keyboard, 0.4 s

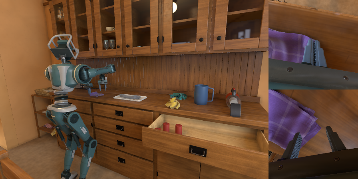R -398 349 1780, 0 100 0, 96 0 27, 56. L -555 382 1742, 12 99 -8, -83 14 55, 2. Base. Camera 599, -1 20 98, 100 3 0

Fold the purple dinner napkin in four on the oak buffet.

R> d5 f5 s15 q16 L> x2
